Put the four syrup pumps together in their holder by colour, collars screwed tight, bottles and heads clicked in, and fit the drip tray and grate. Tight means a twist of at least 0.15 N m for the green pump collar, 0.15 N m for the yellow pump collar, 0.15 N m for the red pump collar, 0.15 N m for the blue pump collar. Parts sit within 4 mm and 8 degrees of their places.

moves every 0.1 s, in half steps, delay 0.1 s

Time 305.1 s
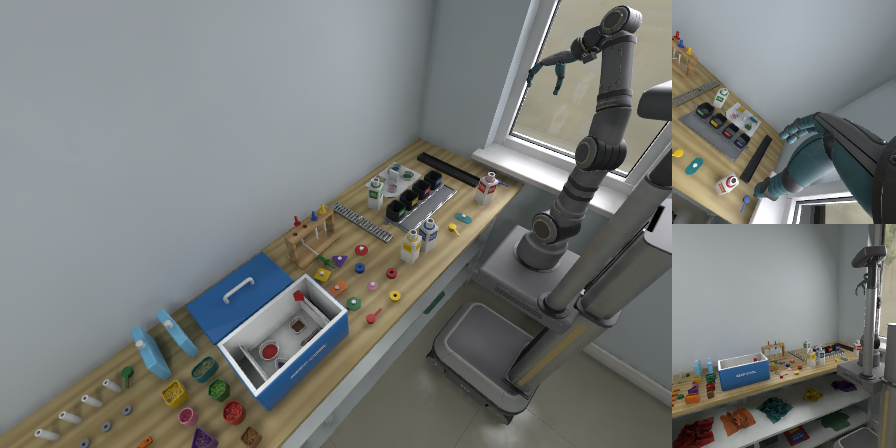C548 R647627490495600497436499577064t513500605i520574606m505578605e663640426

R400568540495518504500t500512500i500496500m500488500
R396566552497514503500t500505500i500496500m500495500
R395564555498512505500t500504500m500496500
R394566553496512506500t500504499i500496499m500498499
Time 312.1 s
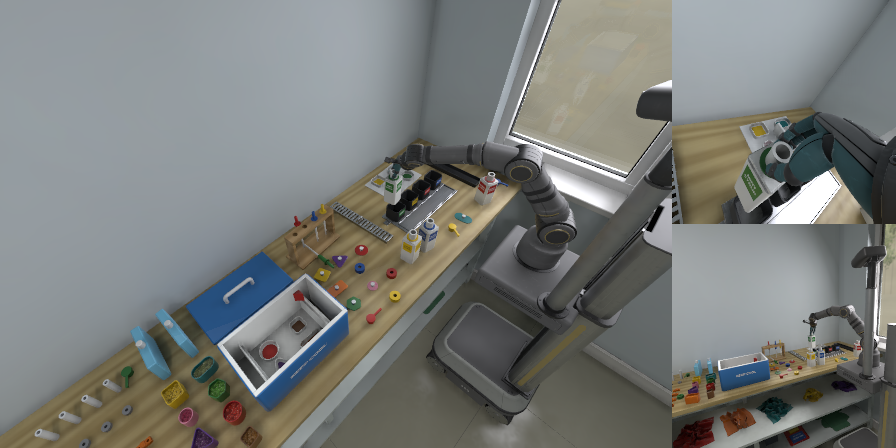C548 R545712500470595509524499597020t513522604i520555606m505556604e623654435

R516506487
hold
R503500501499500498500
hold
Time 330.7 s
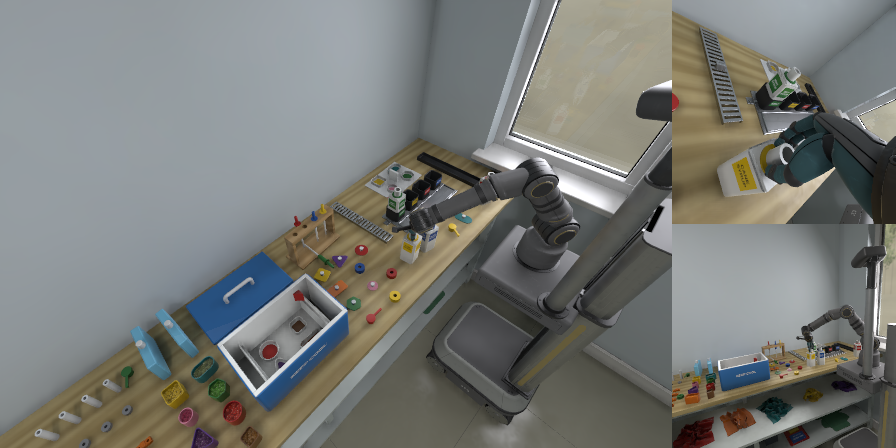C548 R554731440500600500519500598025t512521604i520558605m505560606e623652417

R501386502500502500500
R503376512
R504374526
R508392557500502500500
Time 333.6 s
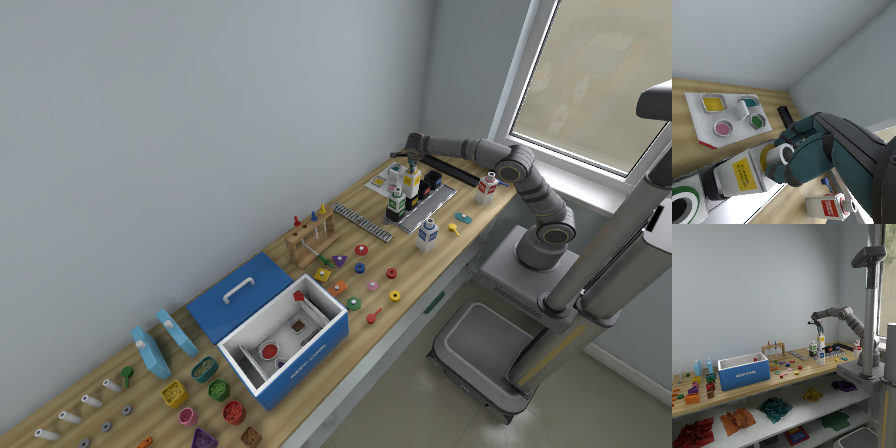C548 R563714512503600500530499595025t512521604i520558605m505560606e620658440

R503518501
R503520501
R503522501
R501532502
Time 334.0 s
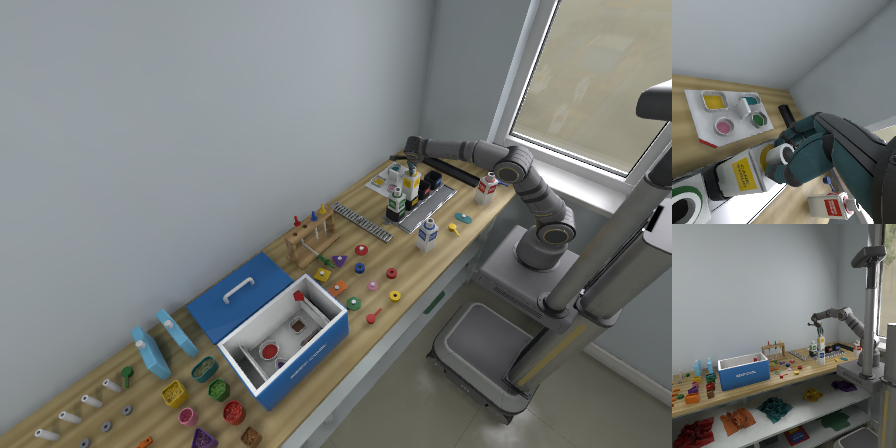C548 R563718512503600500531499595025t512521604i520558605m505560606e619658441

R501544502
R501554502
R501556502
R503552501
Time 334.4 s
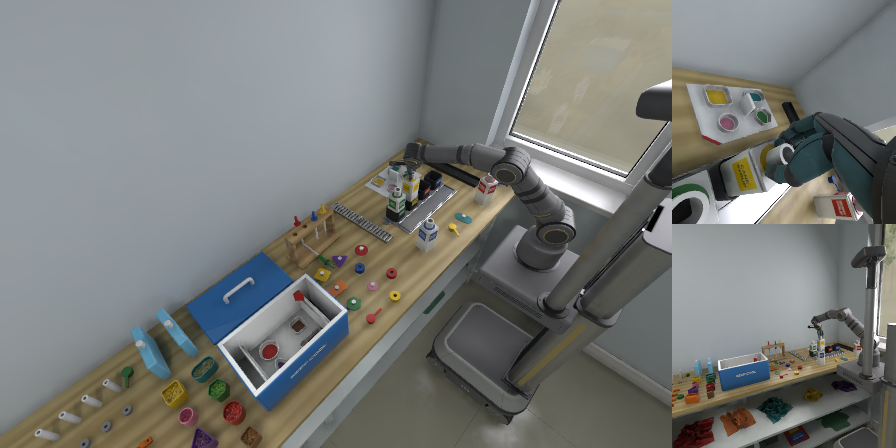C548 R563725512503600500531499595025t512521604i520558605m505560606e618660441

R503544501
R502538499
R502540499
R500540500
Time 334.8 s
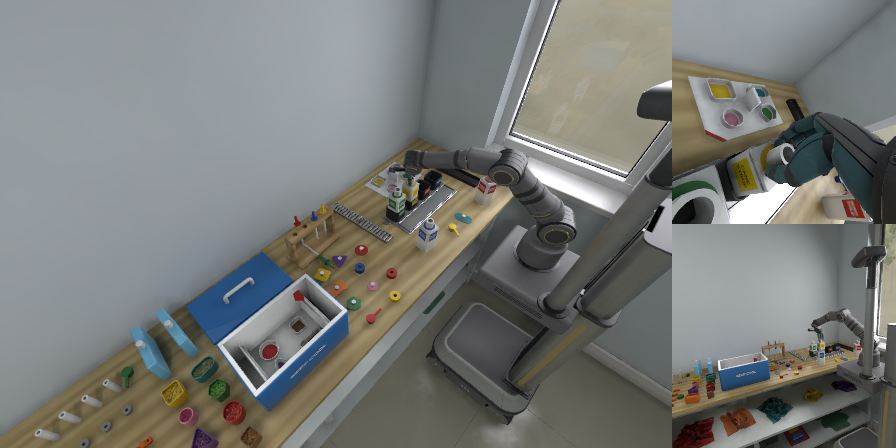C548 R563731512503600501531498595025t512521604i520557605m505560606e616661441

hold
R501524502
R500512500
R500500500
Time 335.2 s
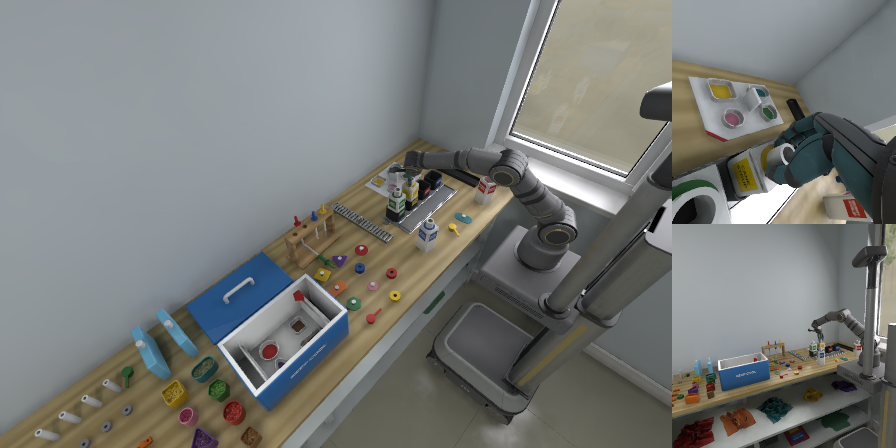C548 R563731512502600501531499595026t512520604i520557605m505559605e616662441

R500492500
hold
R501492502
hold
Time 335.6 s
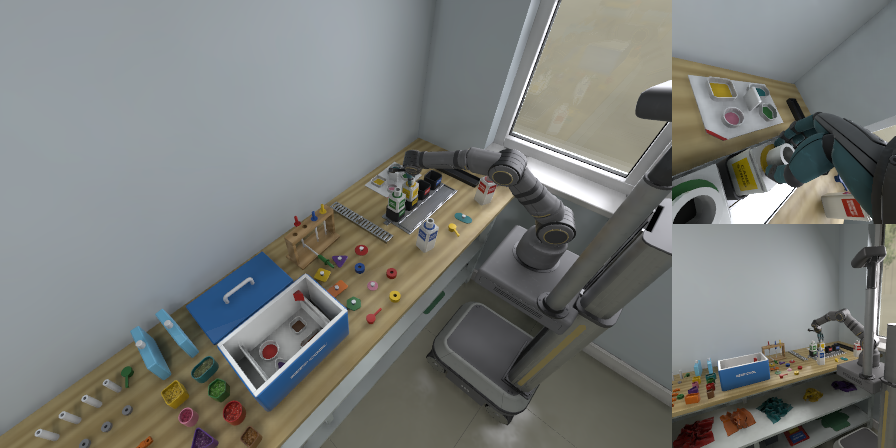C548 R563731512503600500531499595025t512521604i520558605m505560606e616661441

hold
Rt502517495i499494498m500493497
Rt501513497i499495499m500495499
Rt500504499i500499500m500498500
Rt500499500i500501500m500501500
Rt500499500i500502500m500502500
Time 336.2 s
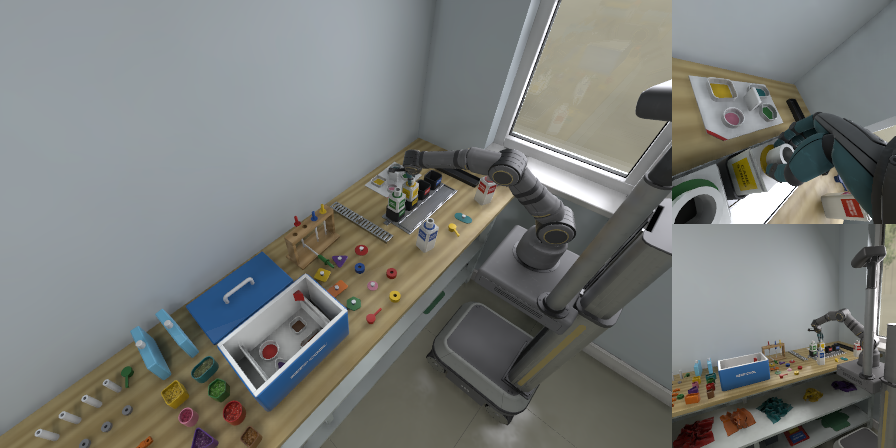C548 R563731512503600500531499595021t512522604i520555605m505557605e616661441

R503492501t500499500i500502500m500503500
R502472499t500499500i500503500m500503500
R501450493500498500500t500495500i500506500m500506500
R505442464499492503500t501493500i500507500m500506500
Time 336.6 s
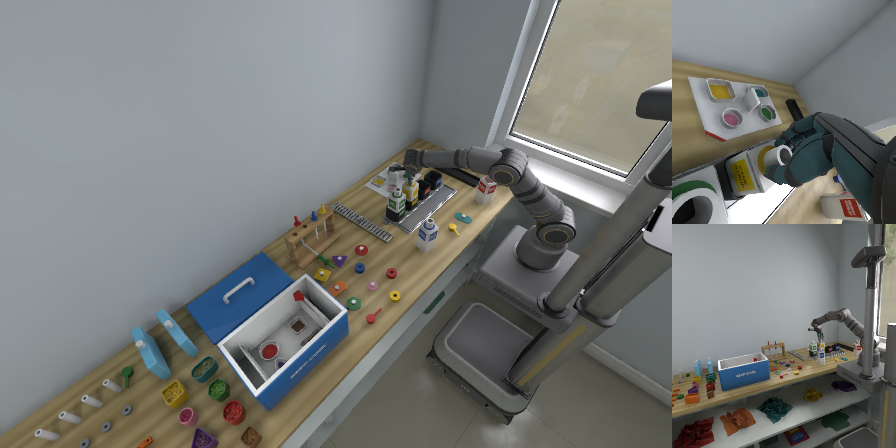C548 R563729512503600500531499595026t512519605i520557605m505559605e617661441

R511452426499484503500t501495500i500506500
R517468398499480503500
R520482384500480500500
R521492381498480501500
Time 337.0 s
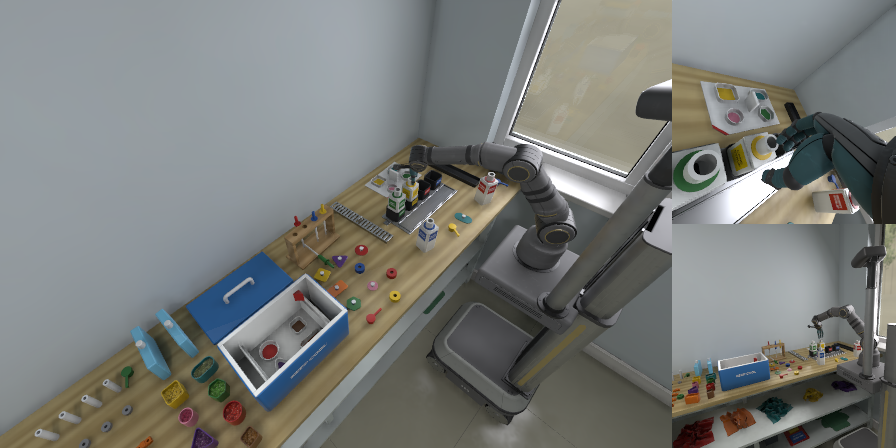C548 R564720501502600500523499597038t513514605i520564605m505565605e624653435

R522496383498482501500
R522498383498482501500
R520500384498482501500
R519502387498482501500
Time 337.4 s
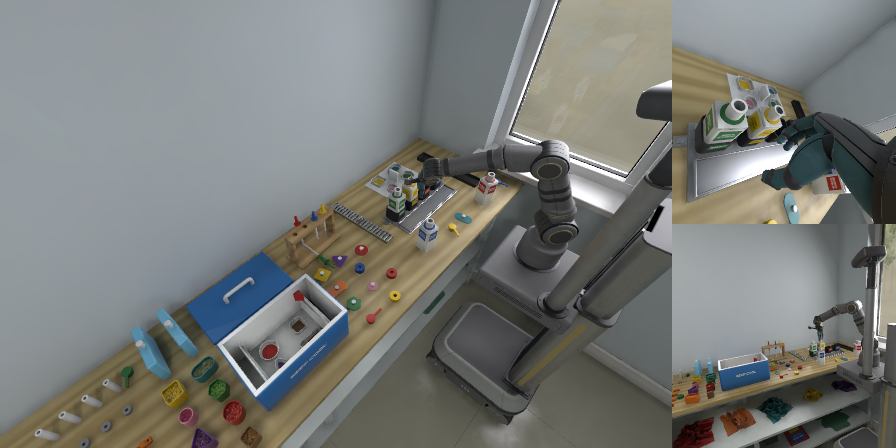C548 R568719480501600500512499599039t513514605i520564605m505565605e636645427

R519504391498482501500
R517506409498486501500
R513508430498490501500
R507506458498494501500
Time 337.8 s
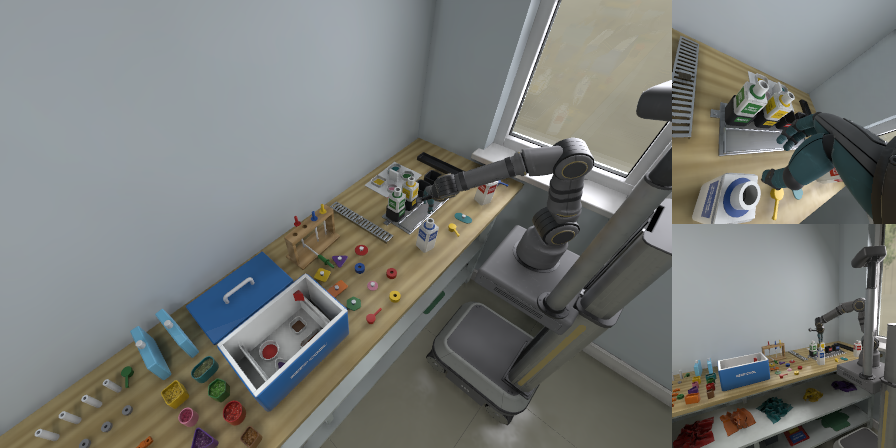C548 R571720461500600500501500600039t513514605i520564605m505565605e645642423

hold
hold
hold
hold
hold
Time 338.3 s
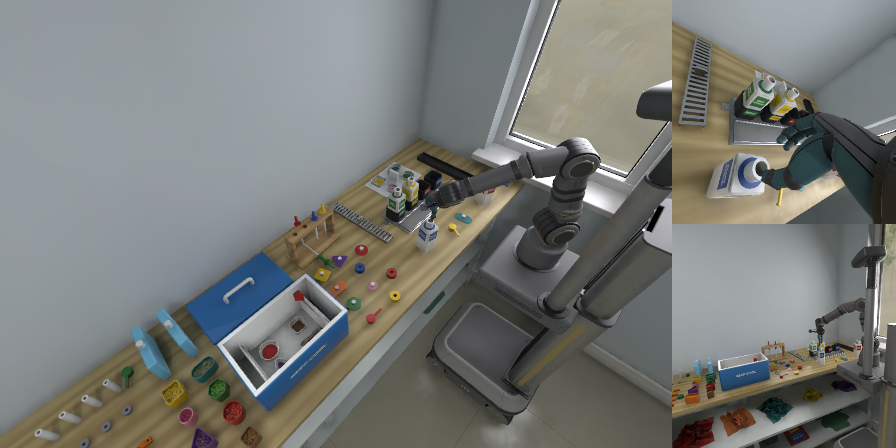C548 R572721455500600500498500600039t513514605i520564605m505565605e647642422

hold
R499500503
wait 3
R501526493502500499500
R502552484
R502566484
